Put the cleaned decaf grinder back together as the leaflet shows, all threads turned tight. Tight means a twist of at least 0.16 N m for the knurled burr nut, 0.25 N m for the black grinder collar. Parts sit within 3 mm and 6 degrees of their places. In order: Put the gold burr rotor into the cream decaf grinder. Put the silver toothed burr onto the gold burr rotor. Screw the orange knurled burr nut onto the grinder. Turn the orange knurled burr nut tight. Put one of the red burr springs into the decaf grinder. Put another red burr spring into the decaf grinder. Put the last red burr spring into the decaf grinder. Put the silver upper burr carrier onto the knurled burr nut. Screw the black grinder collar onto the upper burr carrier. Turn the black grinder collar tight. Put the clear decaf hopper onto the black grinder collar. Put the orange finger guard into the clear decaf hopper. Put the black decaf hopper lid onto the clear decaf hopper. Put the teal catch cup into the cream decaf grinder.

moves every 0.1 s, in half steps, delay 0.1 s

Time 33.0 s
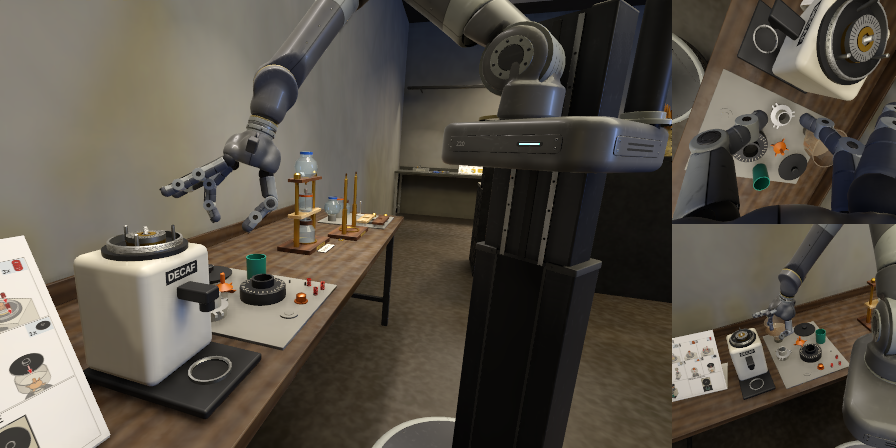C512 R450539422474594479406470484043t500466676i530625657m500532678r470625657e526399465

R557550563526434496500
R557552563524434496500
R553556563521434494500
R551560559521434492500e493536530
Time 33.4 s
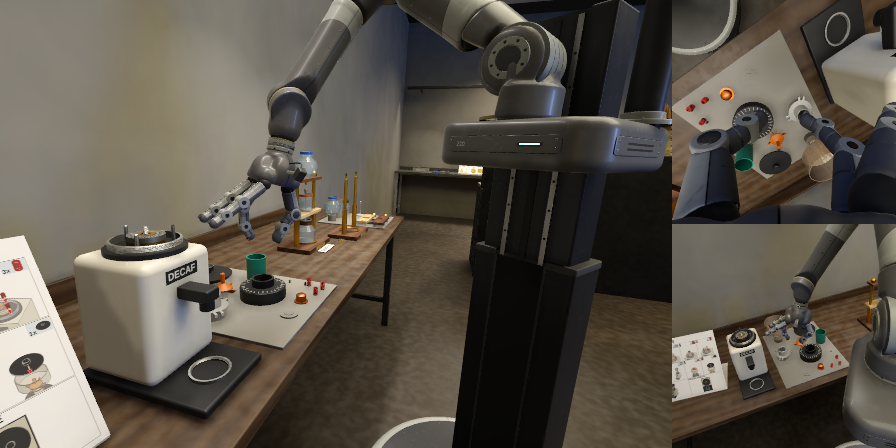C512 R462550436484598487427479435043t500466676i530625657m500532678r470625657e527403472

R549564556519432492500e486538523
R546568552517432491500e481540516
R542574546515436491500
R537580539513444489500
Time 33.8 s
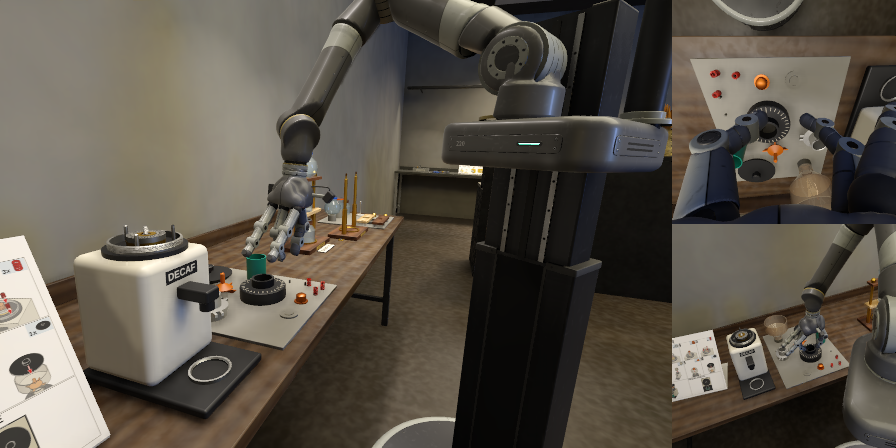C512 R474564449494600495469493405043t500466676i530625657m500532678r470625657e524412478

R524576528509466493500
R513564515
R505536506
Re498510504
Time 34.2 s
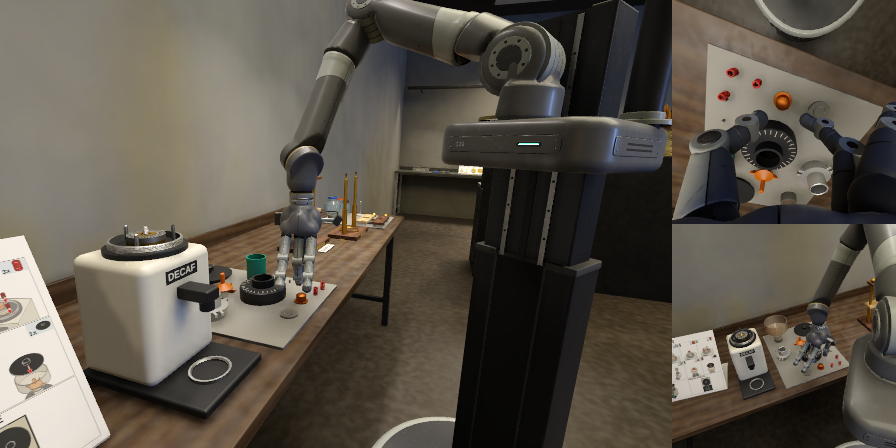C512 R480581455500600500496500400043t500466676i530625657m500532678r470625657e517423478

hold
hold
R500500498
hold
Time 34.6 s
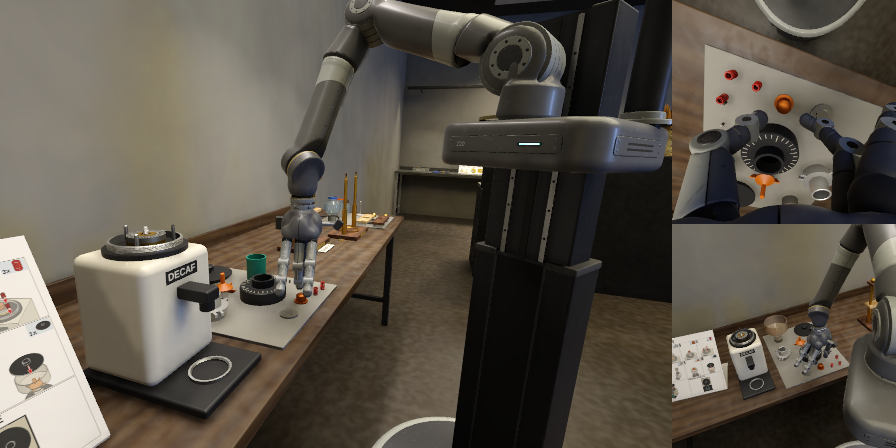C512 R480582456500600500495500400043t500466676i530625657m500532678r470625657e517424479

hold
hold
R500518500
R500536498
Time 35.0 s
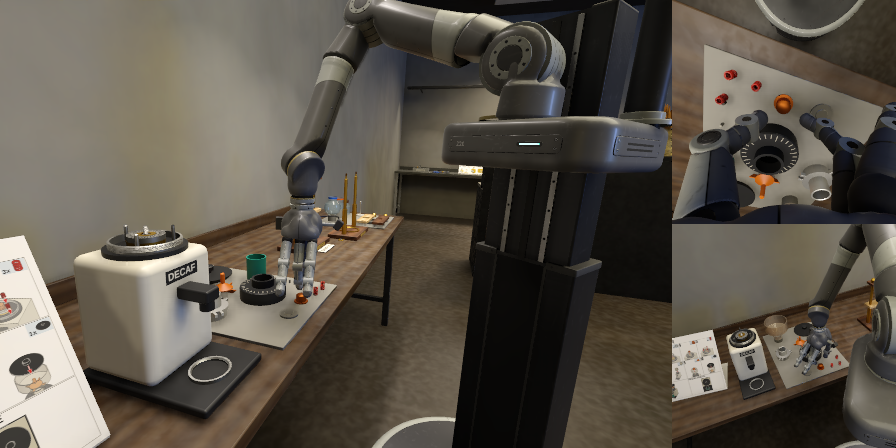C512 R480583456500600500495500400043t500466676i530625657m500532678r470625657e517424479

R500542498
R500538500
R500530500
R500522500
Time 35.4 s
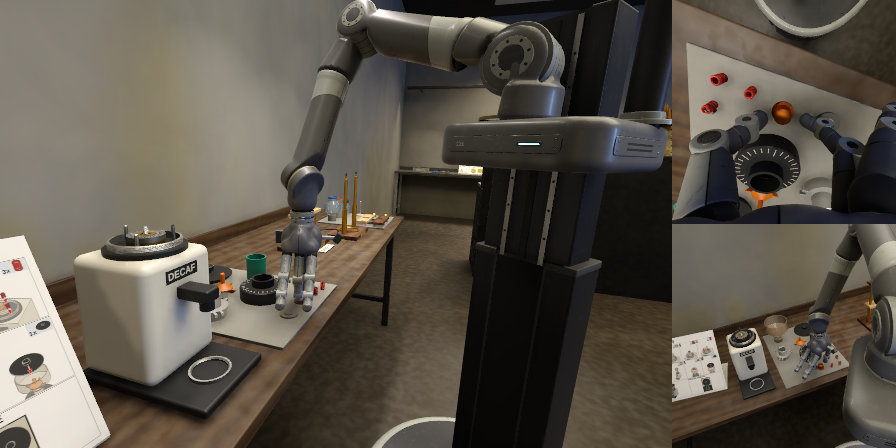C512 R480591455500600500495500400043t500466676i530625657m500532678r470625657e513431478

hold
R500504500
R500500500
hold
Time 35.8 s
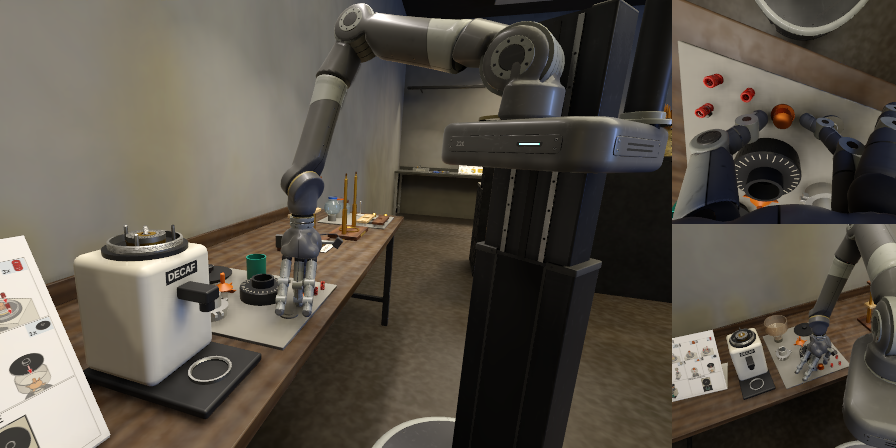C512 R480594455500600500495500400043t500466676i530625657m500532678r470625657e511433477

Rt500505500m500495500
Rt500513500m500487500
Rm500487500
Rt500502499m500497499
Rt500506497i500498501m500491496r500498501
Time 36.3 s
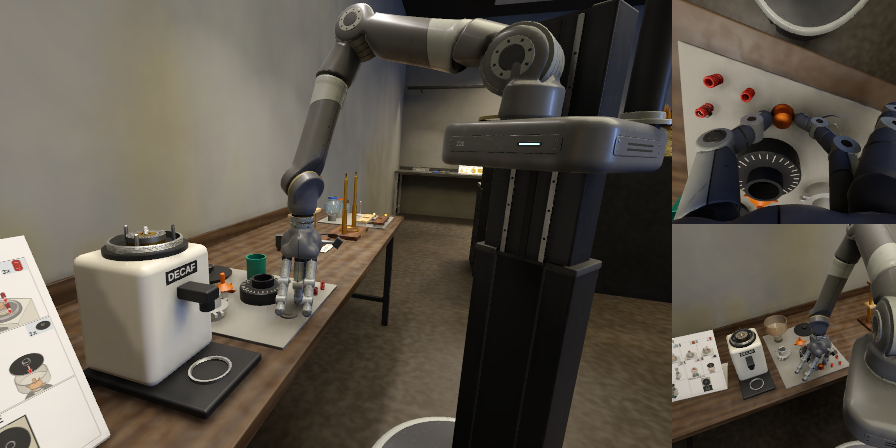C512 R480594455500600500495500400025t500474676i530625657m500522679r470625657e511433477

Rt500514494i500495504m500478490r500495504
Rt500522491i500493506m500467484r500493506
Rt500522491i500492506m500468485r500492506
Rt500522491i500492506r500492506
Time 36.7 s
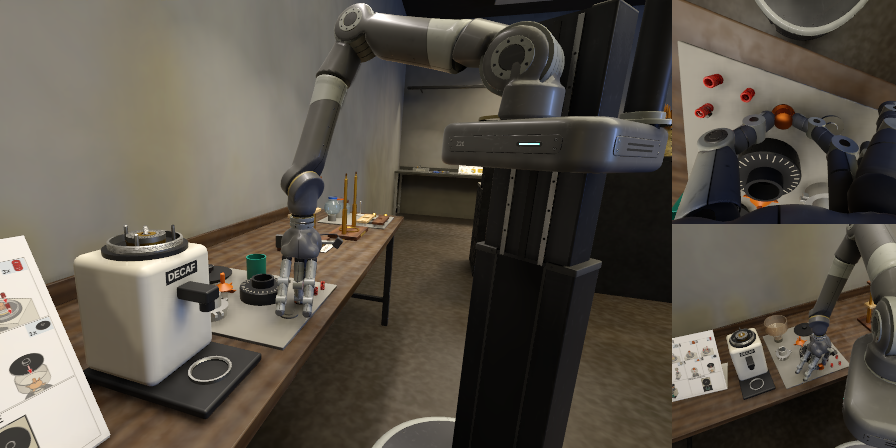C512 R480594455500600500495500400020t500476675i530620661m500519677r470620661e511433477

Ri500492506m500468485r500492506
Ri500492505r500492505
Ri500492505r500492505
Ri500492505r500492505
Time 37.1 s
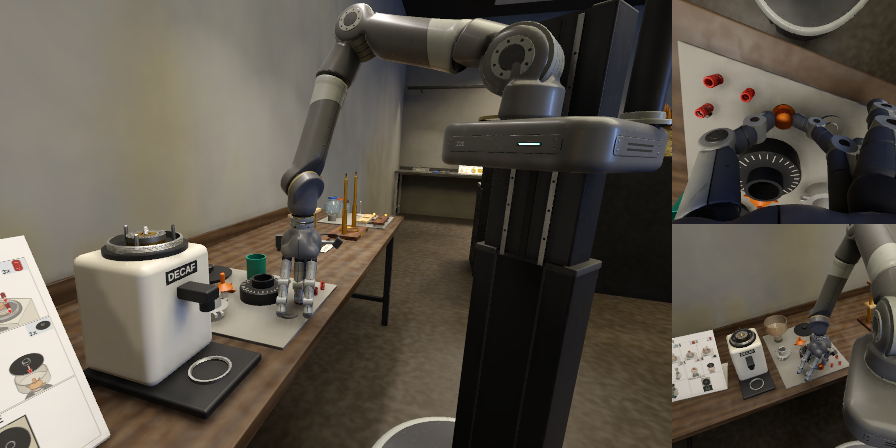C512 R480594455500600500495500400019t500477675i530610668m500520677r470610668e511433477

R502494498500498500500i500492505r500492505
R509472489500490500500i500492504r500492504
R514446475500482500500e517452493
R506426456500470500500
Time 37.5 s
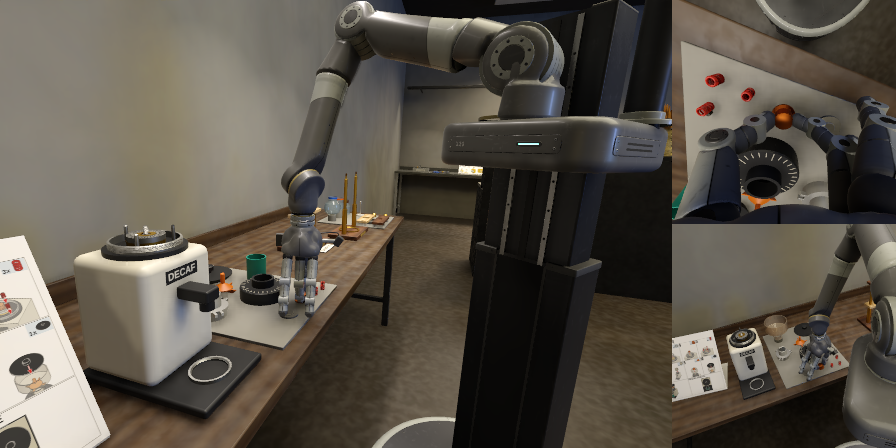C512 R481591454500600500498500400019t500477675i530600674m500520677r470600674e512431477

R495418439500462500500i500497501r500497501
R482416428500460500500
R474420428500460498500
R468424429500458498500e510464479
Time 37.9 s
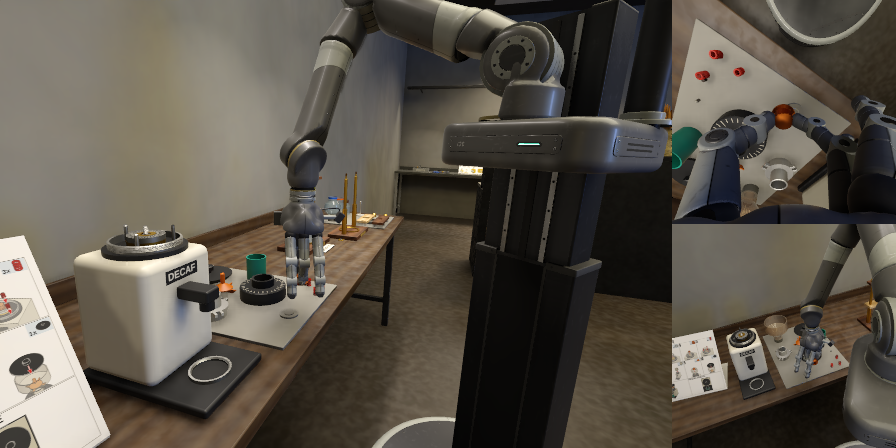C512 R480574442499600500524500403019t500477675i530596676m500520677r470596676e515417471

R462426429498458500500
R458428428498458500500
R454430428500460500500
R452432430500460500500
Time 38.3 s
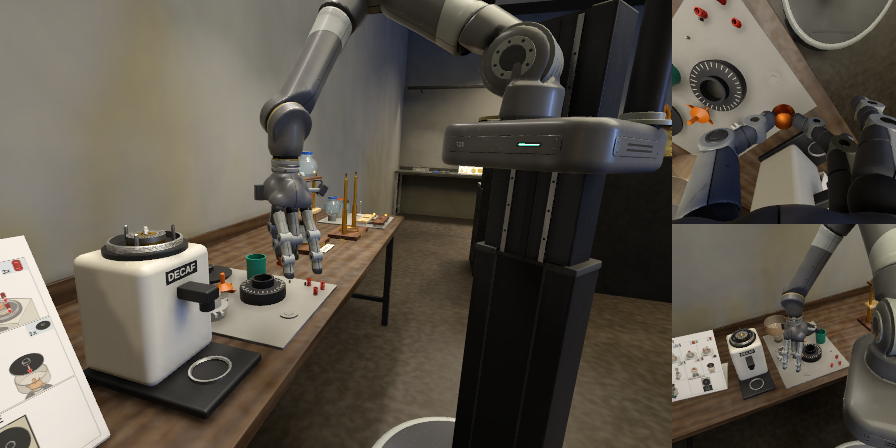C512 R472557427500600500554500416019t500477675i530595676m500520677r470595676e517409465

R448432431500458500500
R446436431500458498500e486498477
R442438431500460500500e480504476
R437442433500460500500
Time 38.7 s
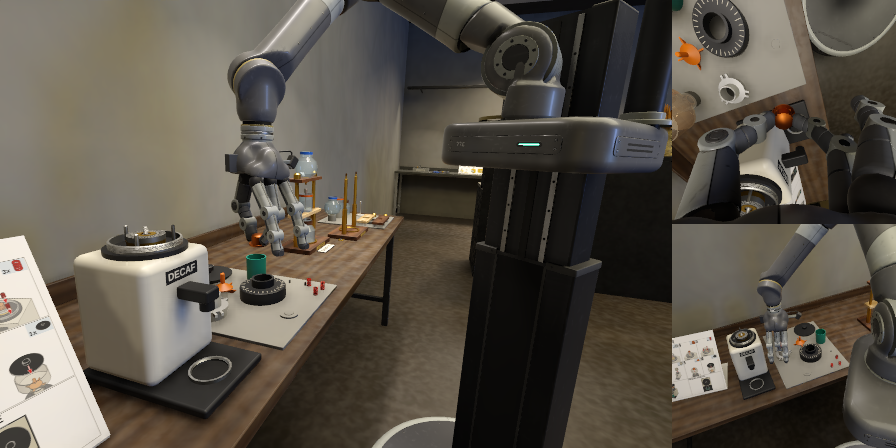C512 R461542411500600500578500437019t500477675i530595676m500520677r470595676e515406459

R433444434500458500500
R427450438500460500500
R421456441500460500500
R410468448500460502500e457540458
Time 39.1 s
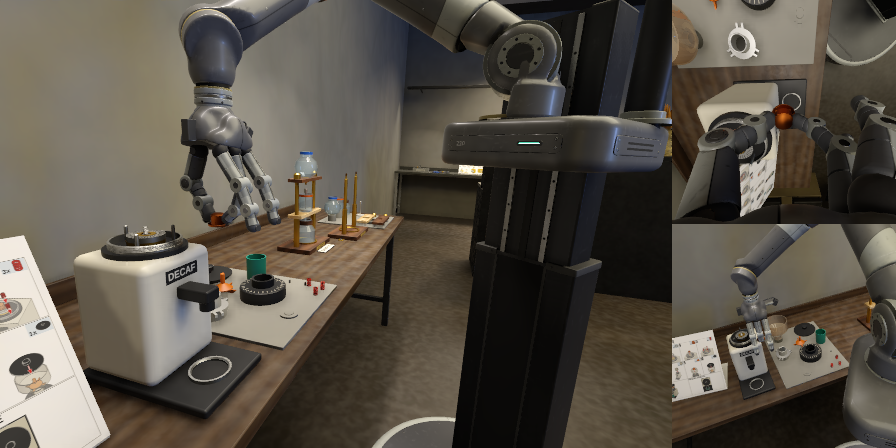C512 R446530397501600500593500464019t500477675i530595676m500520677r470595676e509408451

R405484460500464502500
R413506481500480502500
R430520496500494502500
R462516503
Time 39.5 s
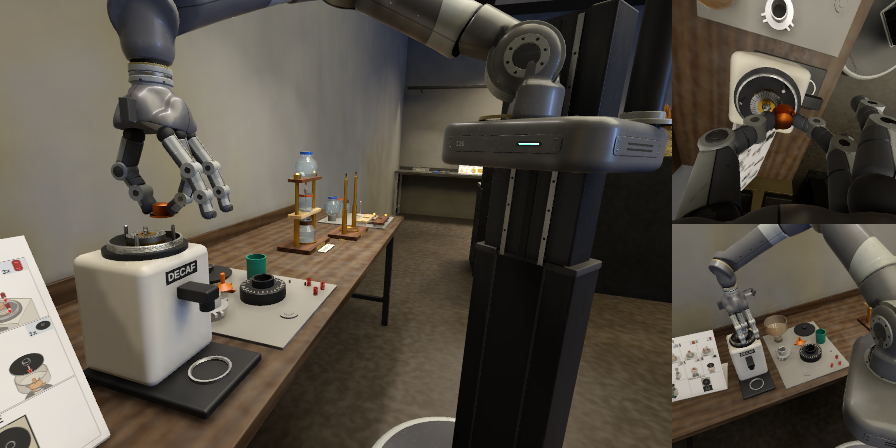C512 R426526388501600500599499487019t500477675i530595676m500520677r470595676e499418441

R488506503
hold
hold
hold
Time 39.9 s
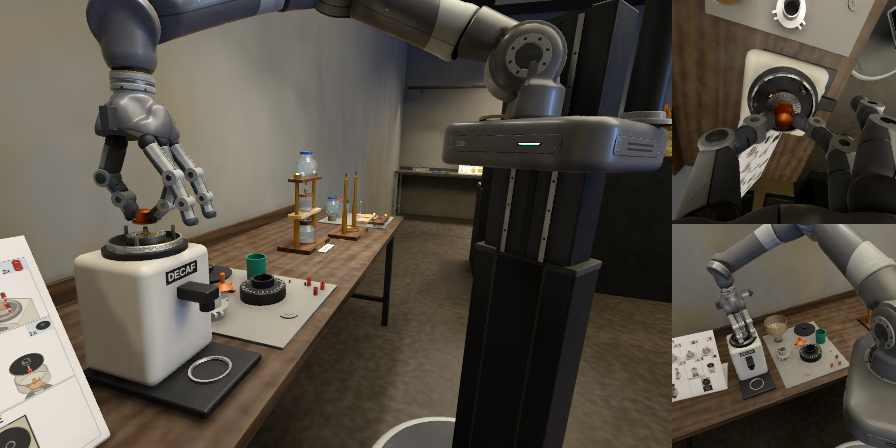C512 R421529388500600500599500488019t500477675i530595676m500520677r470595676e497422439

hold
hold
R500508502
R498516502
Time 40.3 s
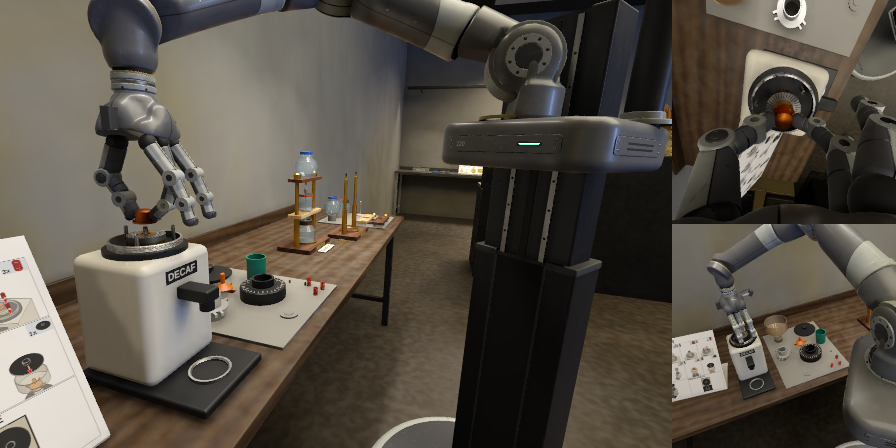C512 R421529388500600500599500488019t500477675i530595676m500520677r470595676e497422439

R498518502
R500512500
R500506500
R500502500
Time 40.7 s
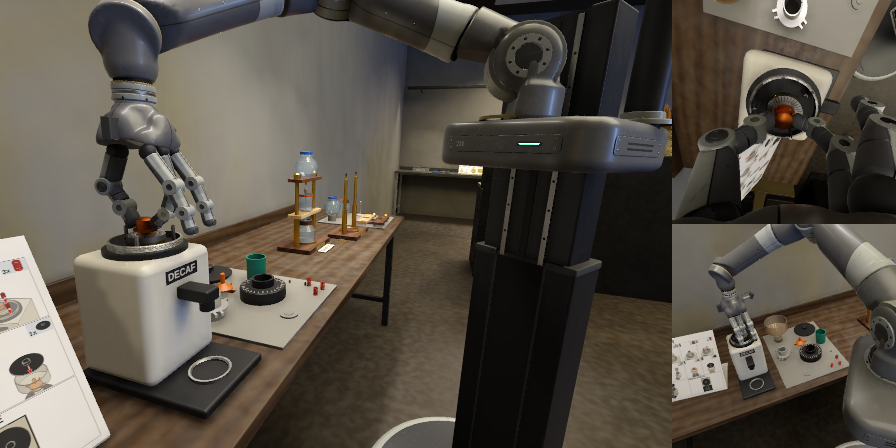C512 R421532388500600500599500488019t500477675i530595676m500520677r470595676e496424439

hold
hold
R500500500500532502500
R500502500500566502500
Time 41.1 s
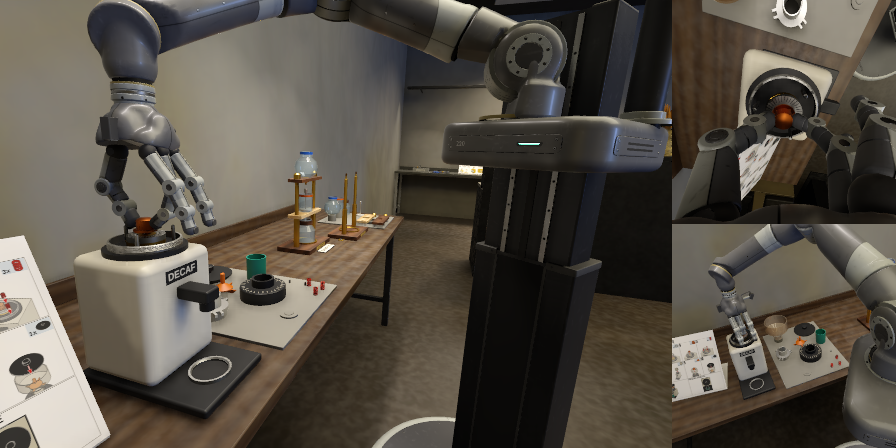C512 R421532388501600500599499484019t500477675i530595676m500520677r470595676e496424439

R500502500500588500500e505474468
R500502500500602500500e511454439
R500502500502606502500e515448421
R498502500502606502500e512462431
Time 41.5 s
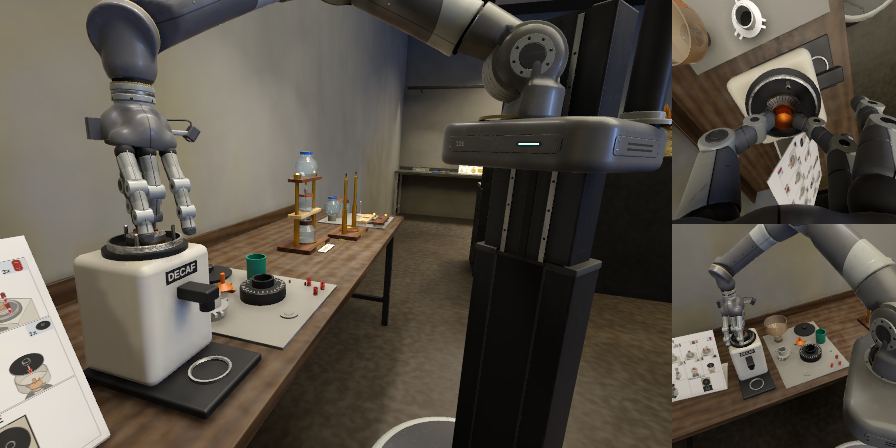C512 R421532388501600499565499424019t500477675i530595676m500520677r470595676e497418432

R498502500500604502500
R498500500500604500500
R498502502502604500500
R498502500502602500500
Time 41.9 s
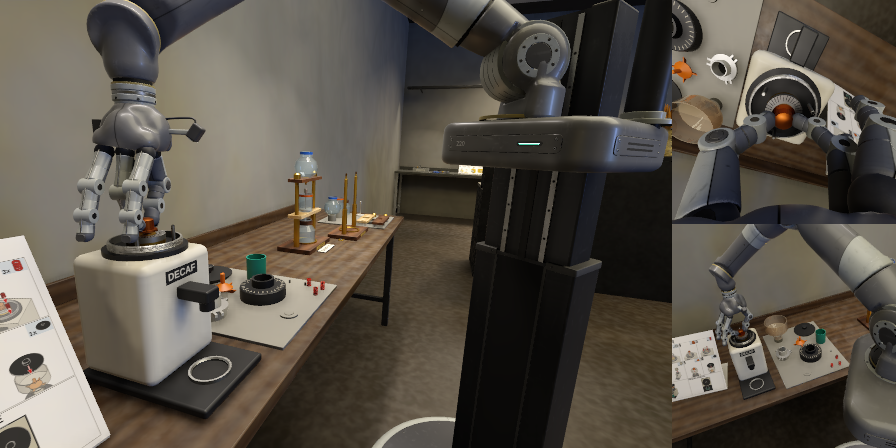C512 R421532388500600499491499400019t500477675i530595676m500520677r470595676e499413421

R498502502502604500500
R498502502502606500500
R498502502502608500500
R498502502500608500500
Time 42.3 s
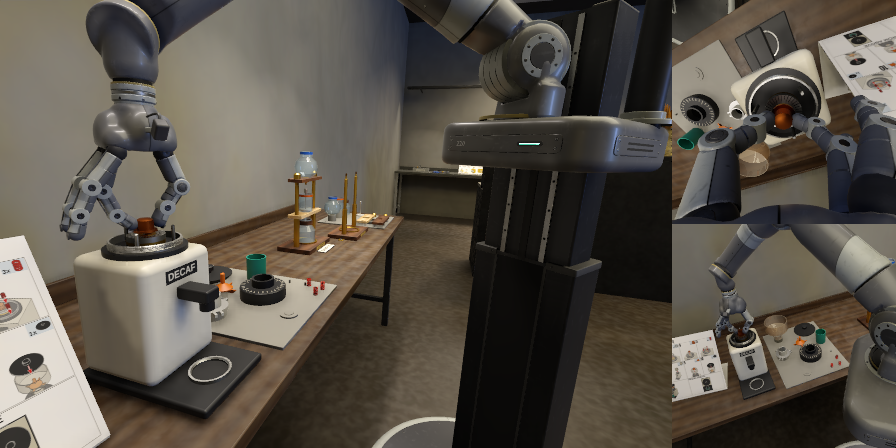C512 R420532388500600500422499438019t500477675i530595676m500519677r470595676e500411415

R498502502500608500500
R500502502500608498500
R500502502500608498500
R500502502500608498500e505502470
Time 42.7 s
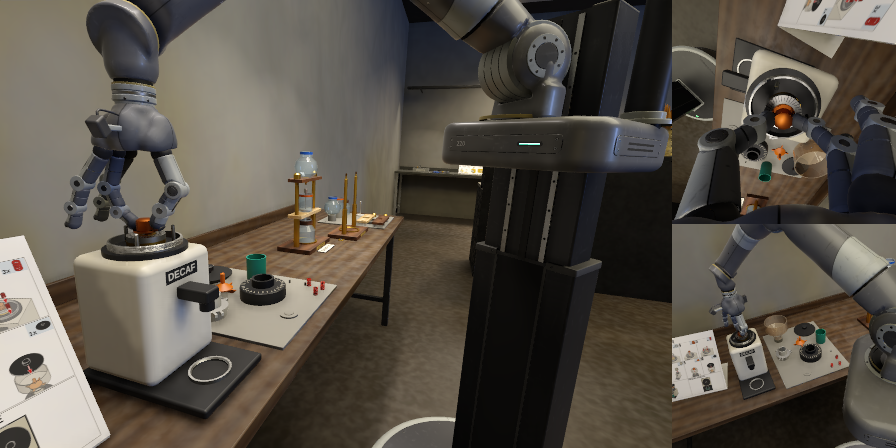C512 R420532388500600499401500516019t500477675i530595676m500519677r470595676e502409407

R500502502500608498500
R500502502500608498500
R500502502500608500500
R502502502500608500500
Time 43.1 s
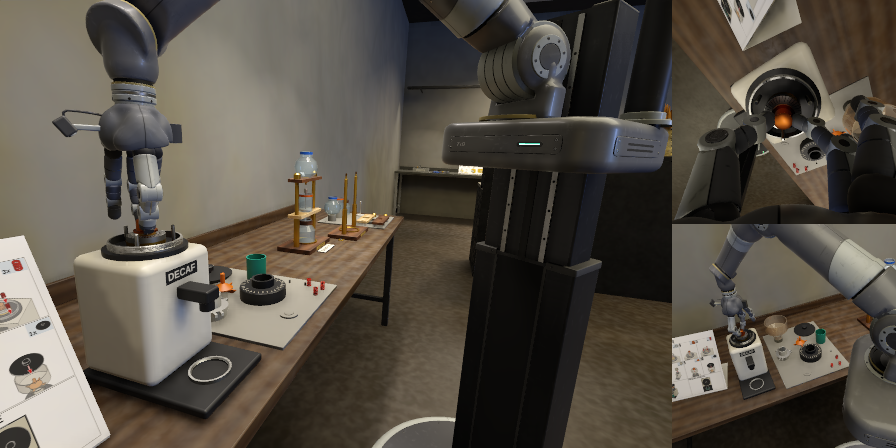C512 R420532389500600500446500584019t500477675i530595676m500519677r470595676e503410400

R502502502500608498500
R500502500500610498500e503510470
R502502500500610500500
R502502500498608500500
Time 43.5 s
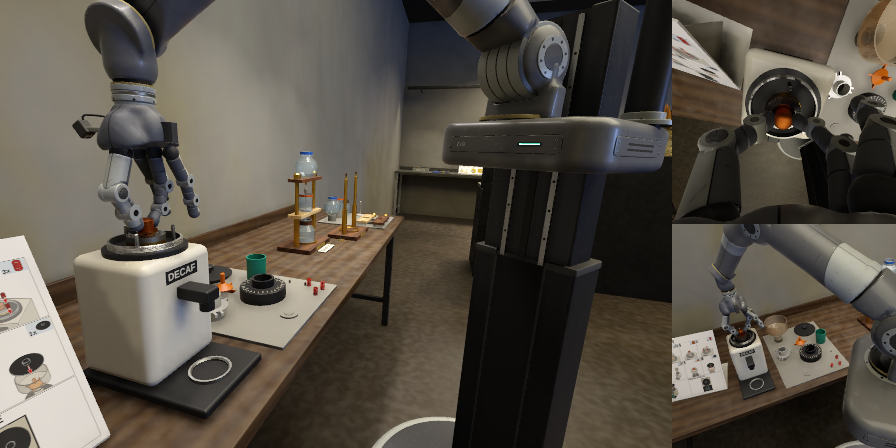C512 R421532389500600501526499596019t500477675i530595676m500519677r470595676e504411392

R500502500498608500500
R500502500500608500500
R500502500500598500500
R500502500500584500500
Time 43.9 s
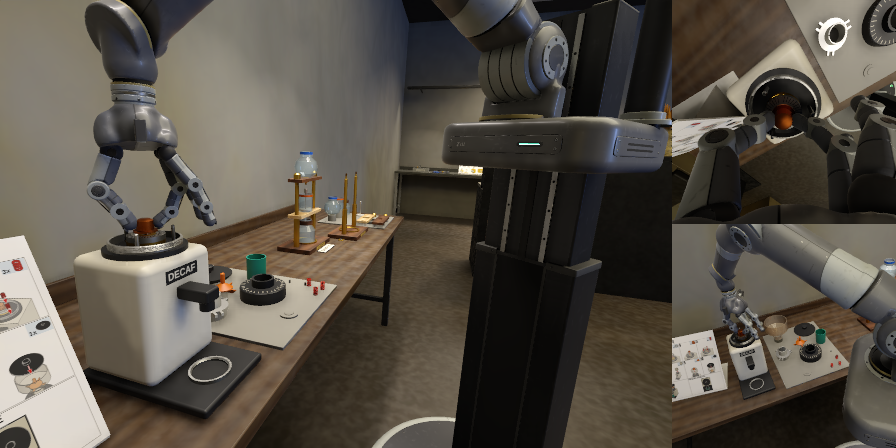C512 R421532389500600501589499546019t500477675i530595676m500519677r470595676e506413384

R500502500500554502500
R500502500500520502500
hold
hold
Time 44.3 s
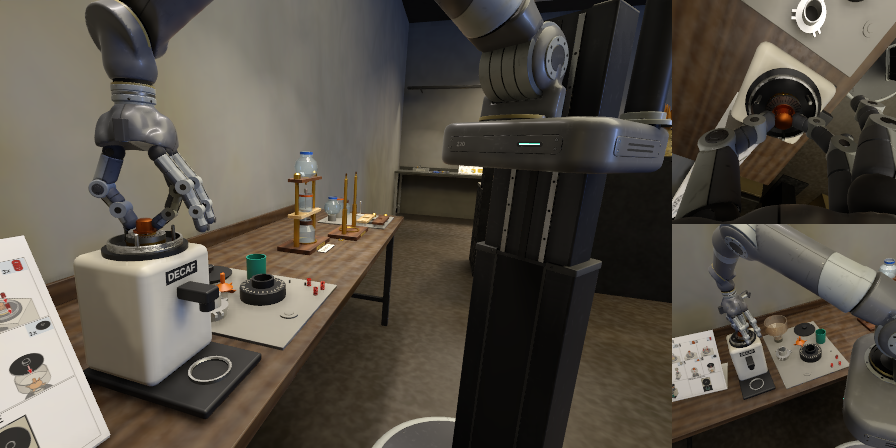C512 R421532388500600500599500515019t500477675i530595676m500519677r470595676e507415379

Rt500514495m500478491
Rt500503499m500495498
Rt500499500m500501500
Rt500498500m500502500
Rt500496500m500503500
Rt500497500
hold
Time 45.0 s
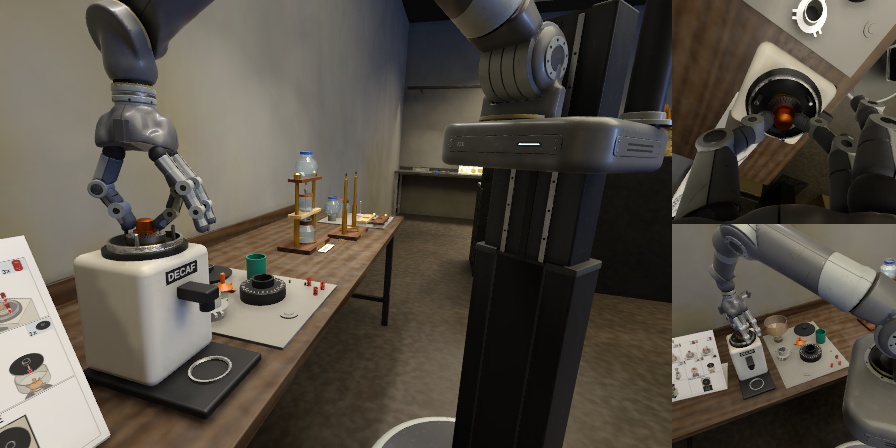C512 R421533389500600500599500516026t500474675i530595676m500523677r470595676e507415379

Ri500512494m500502500r500512494
R500500500500490500500t500499500i500520489m500503500r500520489
R500500502500456500500i500520488m500503501r500520488
R500500502500422500500t500499501i500516489r500516489
R500498502500402500500i500511491r500511491
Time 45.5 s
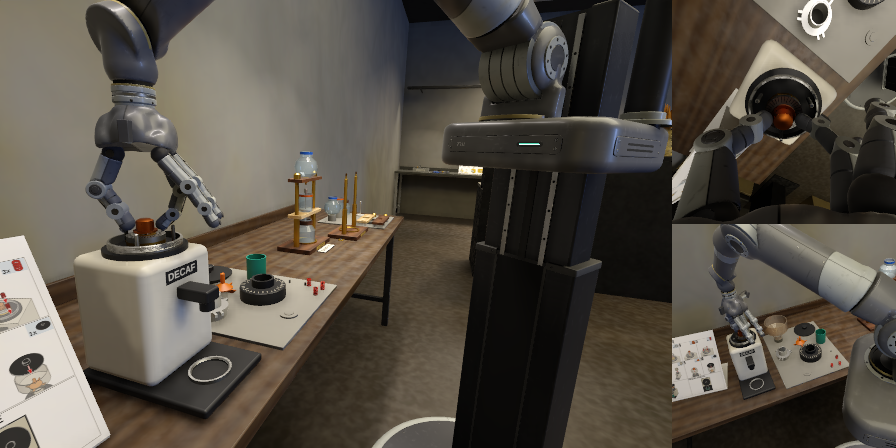C512 R421533389500600500595500530031t500472675i530613667m500526677r470613667e506415381

R500498500500394500500i500507494r500507494
R500500500500392500500i500503497r500503497
R500498500498392500500i500505496r500505496
R498498502500392500500e490490545
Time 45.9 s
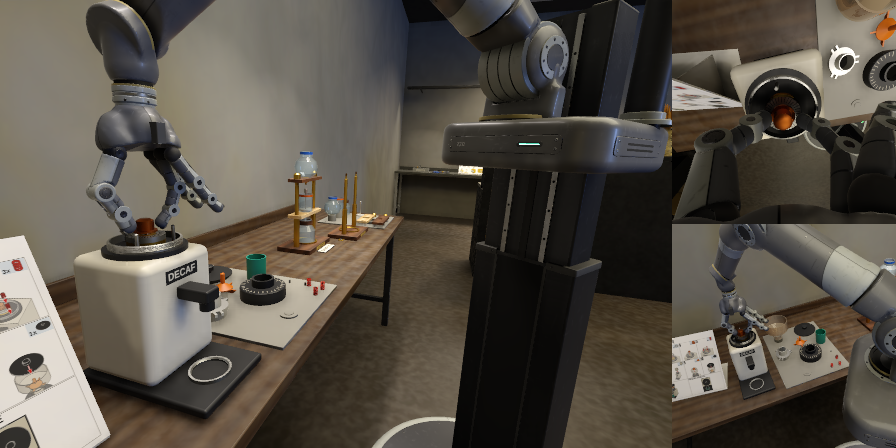C512 R421533389500600500546500589033t500471676i530621661m500527678r470621661e505412388

R498500502500394500500
R500500500500392500500i500501499r500501499
R500498500500392500500
R500498500500392500500
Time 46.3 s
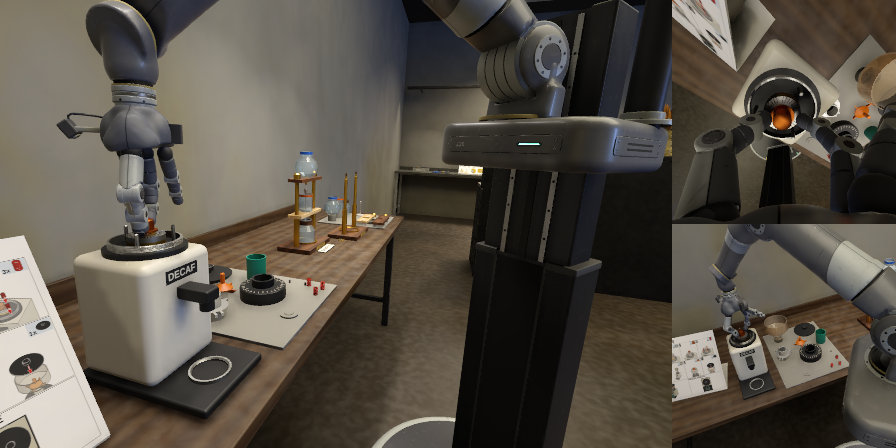C512 R420533389500600500465500594033t500471676i530625657m500527678r470625657e503410397

R498500500500392498500
R498500498500392498500
R500500498500392500500
R502498500500392500500
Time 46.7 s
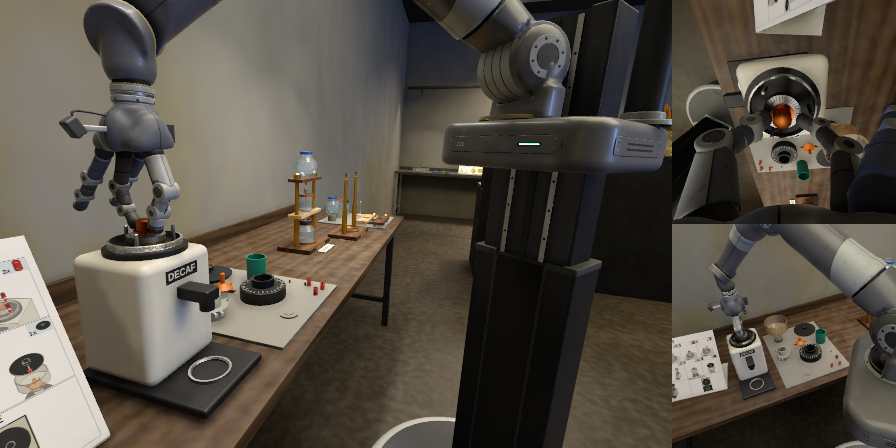C512 R420533389500600500407500537033t500471676i530625657m500527678r470625657e502410405

R500498500500392500500
R500500500500394500500
R500500498500394500500e493506538
R502500498500392500500
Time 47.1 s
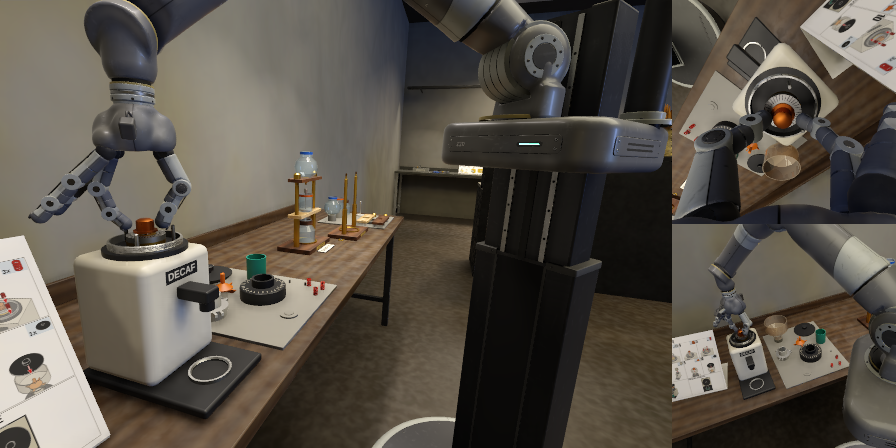C512 R420532389500600500410500456033t500471676i530625657m500527678r470625657e501410411

R500500500500392500500
R502500500500394498500
R502500500500398500500
R500500500500398500500
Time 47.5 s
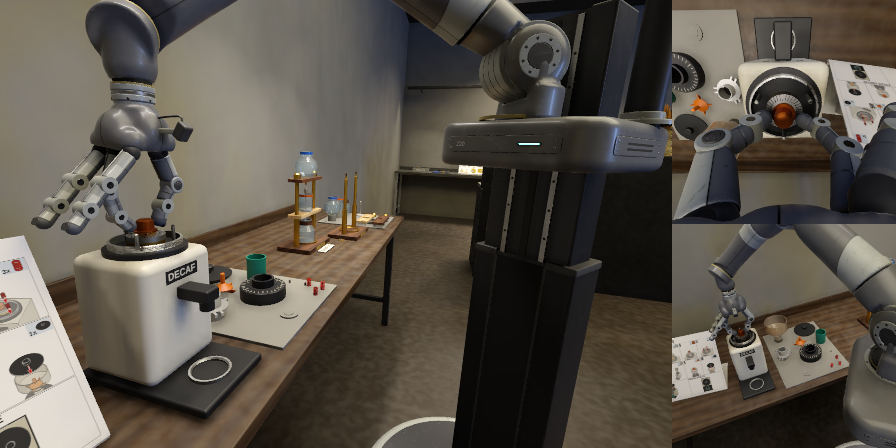C512 R421532388500600500472500404033t500471676i530625657m500527678r470625657e499412419

R500500500500398500500
R500500500500398500500
R502500500500396500500
R502500500500396500500e496514528
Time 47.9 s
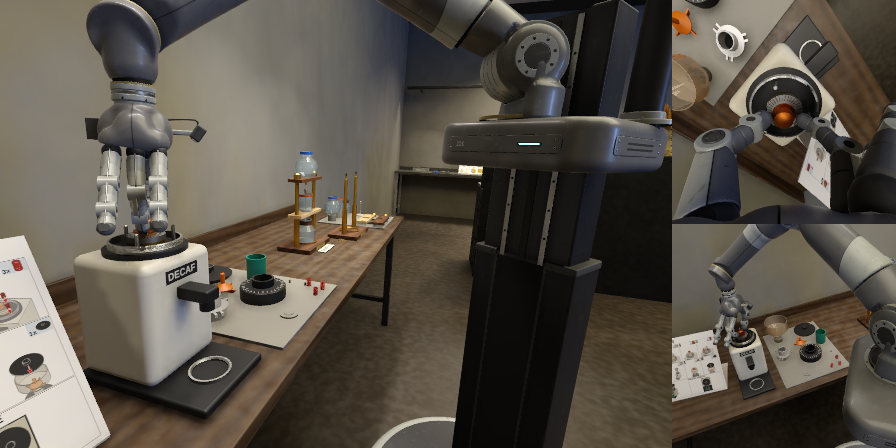C512 R421532388500600500548500412033t500471676i530625657m500527678r470625657e499414424

R502500502500398500500e492526547
R500500502500404500500e489532553
R500500502500412500500
R500500500500444500500
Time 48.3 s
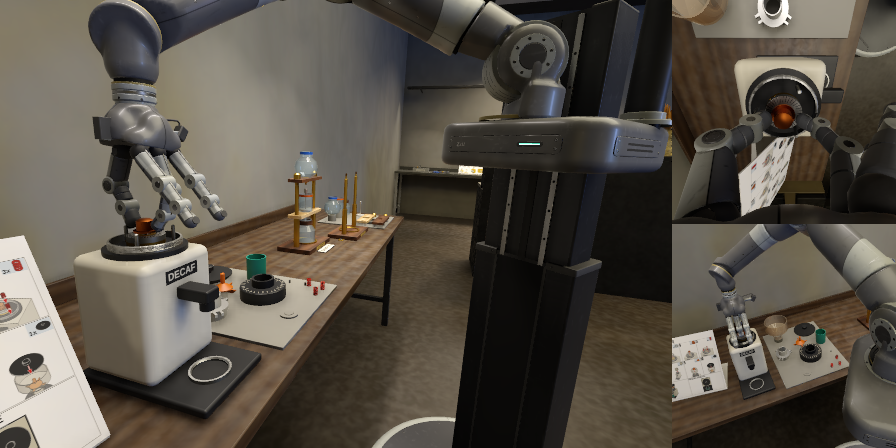C512 R421532389500600500596500472033t500471676i530625657m500527678r470625657e497418433

R500500498500480500500
hold
R500500502500500500500
hold
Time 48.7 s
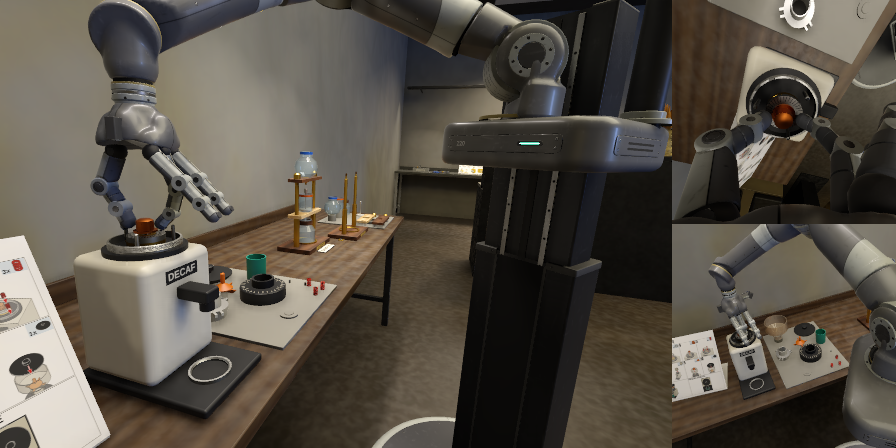C512 R421532389500600500600500497033t500471676i530625657m500527678r470625657e497420435

Rt500503500m500497500
Rt500506500m500495500
Rm500495500
Rt500506500m500495500
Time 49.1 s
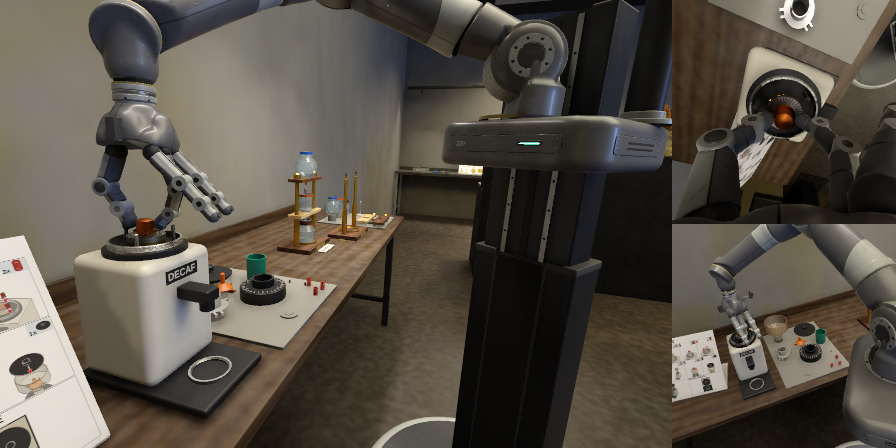C512 R421532389500600500600500497026t500474676i530625657m500524678r470625657e497419435

Rt500501500m500495500
Rt500503499m500496499
Rt500512495i500496504m500482493r500496504
Rt500521491i500493506m500470486r500493506
R500500498500502500500t500525489i500493506m500466482r500493506
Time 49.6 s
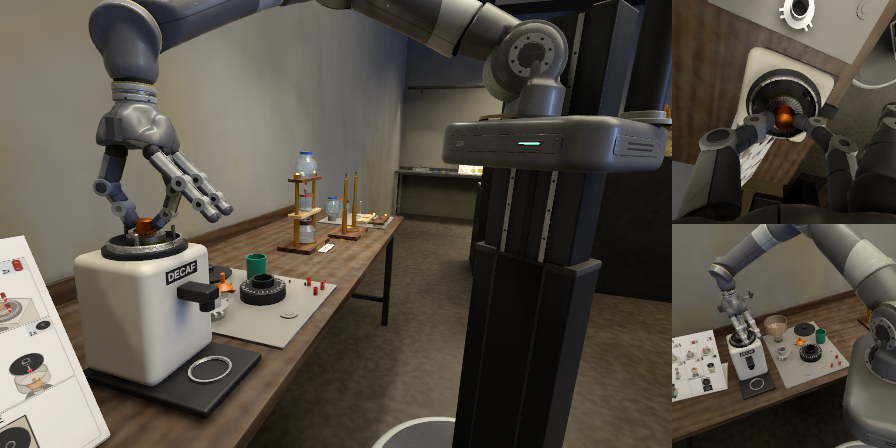C512 R421532389500600500600500497021t500477676i530623658m500520678r470623658e497419435

R500500498500526500500i500492506m500467483r500492506
R500500498500558500500i500492506m500466483r500492506
R502500498500584500500i500492506r500492506e507478468
R500500498500600500500i500492505r500492505e511464439
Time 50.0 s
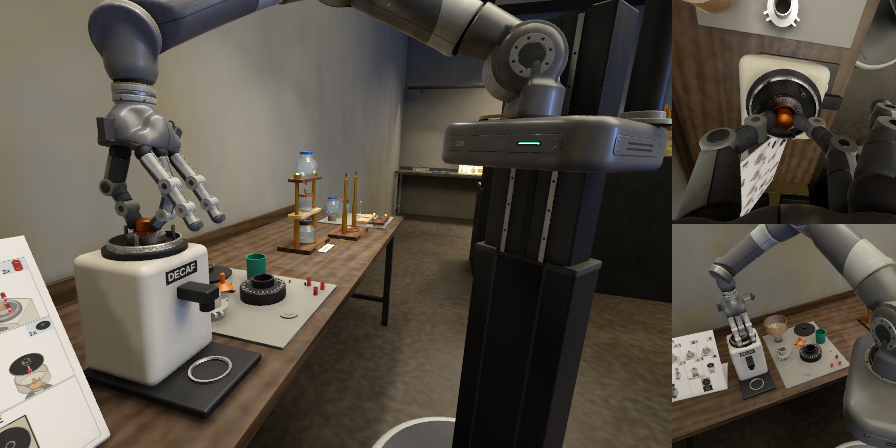C512 R421532389501600500595499467019t500478675i530614666m500520677r470614666e497419433

R500500498500606500500i500492505r500492505
R498500498502604500500i500493504r500493504
R498500498500604500500i500492504r500492504
R496500498500604502500
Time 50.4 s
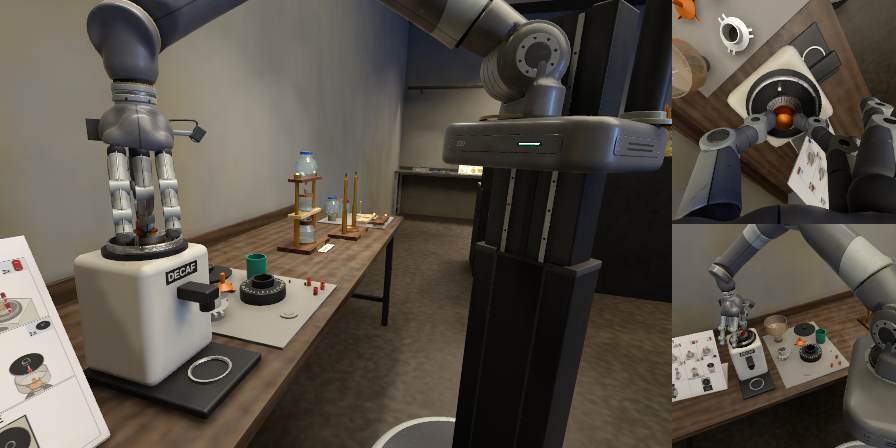C512 R421532388501600500543499410019t500478675i530604672m500520678r470604672e499413423

R496500500502604502500i500494503r500494503
R496500500502606500500i500494503r500494503
R496500500500608500500
R496500502500608500500
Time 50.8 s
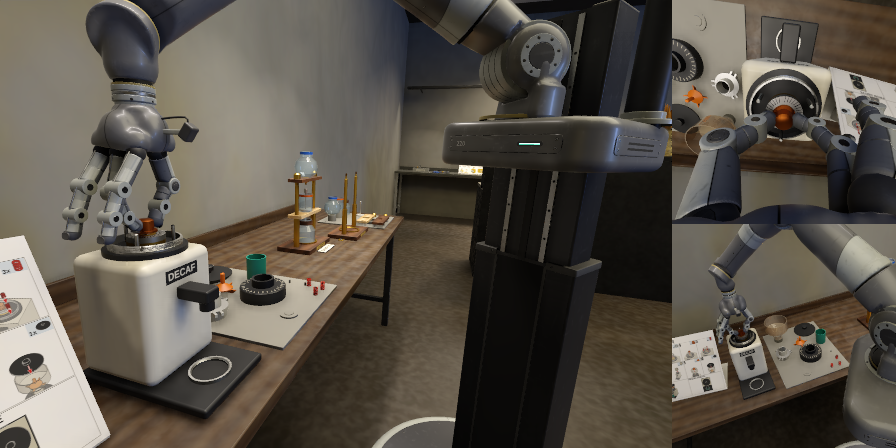C512 R421533388500600500463500407019t500478675i530597675m500520677r470597675e500411417

R496500502500606500500
R496500504500608500500
R496500504502608500500
R496500504502608500500
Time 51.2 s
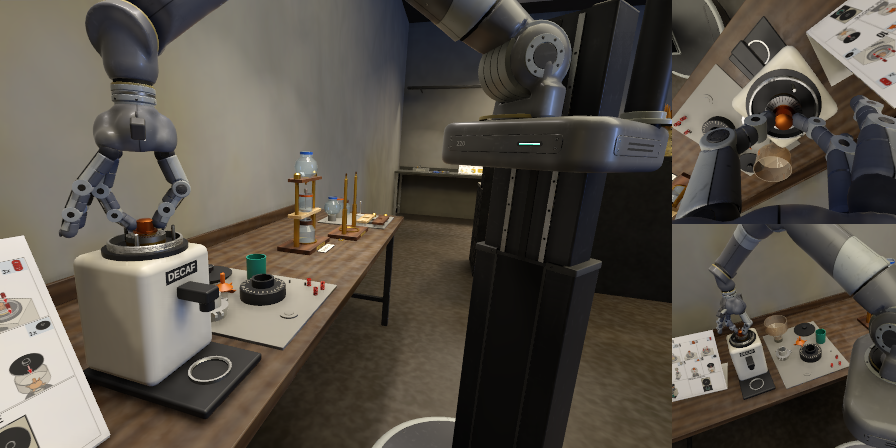C512 R421533388500600499407500464019t500478675i530595676m500520678r470595676e501410410

R498500504500608500500
R498500506500608500500
R498500506502608500500
R499500506502608500500
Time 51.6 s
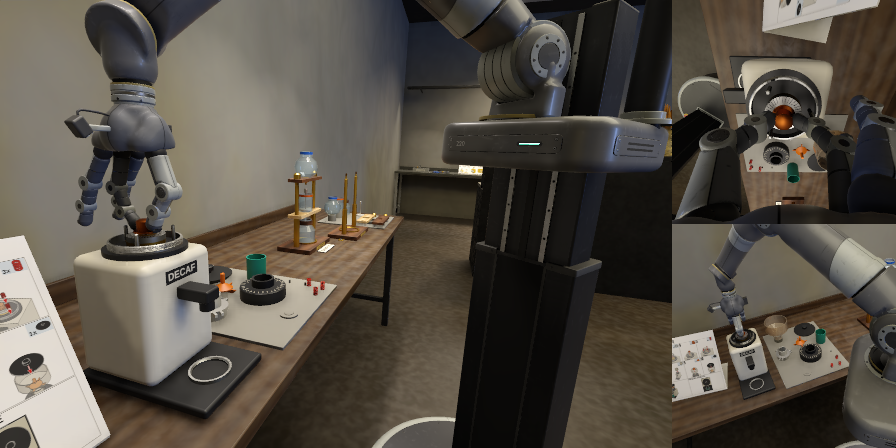C512 R420533388500600499411500545019t500478675i530595676m500520677r470595676e502410402

R499500506500608500500
R501500506500610500500
R502500504500608498500
R502500504500608498500
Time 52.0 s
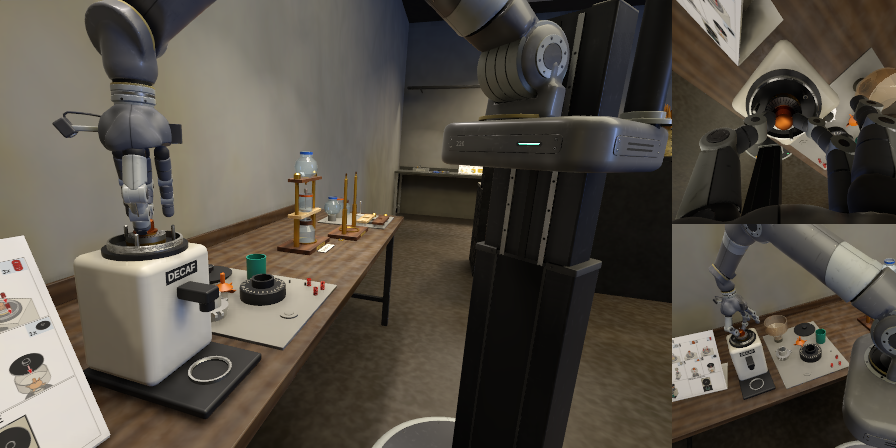C512 R420533388500600500474500596019t500478675i530595676m500520678r470595676e504410394

R504500504500608500500
R504500502500608500500
R504500502500608500500
R504500502500608500500
